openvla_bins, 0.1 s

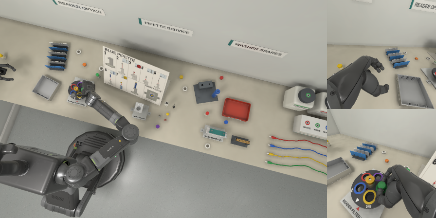R -534 -130 1343, -58 14 81, -1 -99 17, 11, tips 17 28 107, 18 63 108, 6 45 62, -10 43 56, -22 42 51. L -948 -217 1273, 67 17 72, -6 98 -18, 46, tips 15 -16 124, 23 -77 125, 6 -77 125, -10 -40 66, -21 -39 59. Base. Camera 1357, 0 -18 -98

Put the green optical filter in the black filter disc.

128 128 130 128 128 128 0 128 128 128 128 128 128 128 128 128 128 128 128 128 128 128 128 128 128 128 128 128 121 128 128 128 128 128 128 128 128 128 128 128 128 128 128 128 128 128 128
